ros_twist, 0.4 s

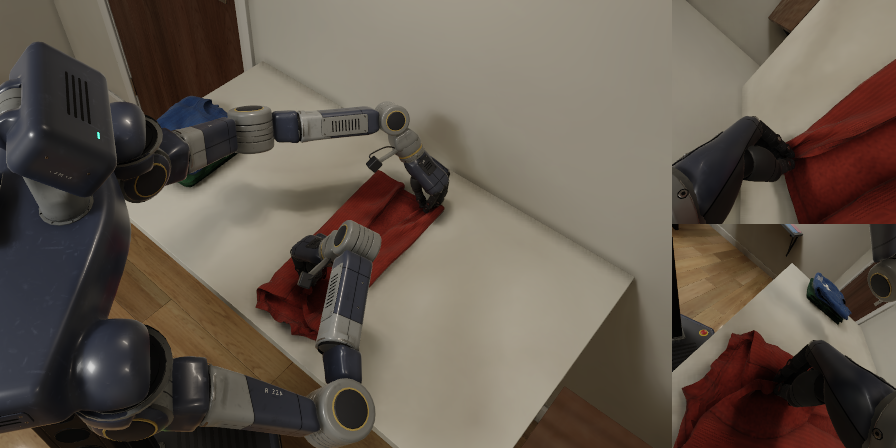R 368 131 844, 0 0 -100, -56 83 0, 0, tips 14 39 125, 22 51 126, 4 51 125, -13 47 122, -27 49 109. L 676 295 826, 8 7 -99, -63 77 0, 0, tips 17 -41 125, 23 -53 127, 5 -46 125, -12 -47 122, -28 -49 109. Base. Camera 269 -593 1897, 14 63 -77, 98 -21 0

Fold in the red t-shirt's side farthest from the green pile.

right_twist: {linear: {x: -0.001, y: 0.001, z: -0.002}, angular: {x: 0.00, y: 0.00, z: 0.00}}
right_gripper: {position: 0.000}
right_thumb: {thumb_x: 0.000, thumb_y: 0.000, thumb_z: 0.000}
right_index: {index_x: 0.000, index_y: 0.000, index_z: 0.000}
right_middle: {middle_x: 0.000, middle_y: 0.000, middle_z: 0.000}
right_ring: {ring_x: 0.000, ring_y: 0.000, ring_z: 0.000}
right_little: {little_x: 0.000, little_y: 0.000, little_z: 0.000}
left_twist: {linear: {x: -0.006, y: 0.006, z: 0.000}, angular: {x: 0.00, y: 0.00, z: 0.00}}
left_gripper: {position: 0.000}
left_thumb: {thumb_x: 0.000, thumb_y: 0.000, thumb_z: 0.000}
left_index: {index_x: 0.000, index_y: 0.000, index_z: 0.000}
left_middle: {middle_x: 0.000, middle_y: 0.000, middle_z: 0.000}
left_ring: {ring_x: 0.000, ring_y: 0.000, ring_z: 0.000}
left_little: {little_x: 0.000, little_y: 0.000, little_z: 0.000}
cmd_vel: {linear: {x: 0.000, y: 0.000}, angular: {z: 0.000}}
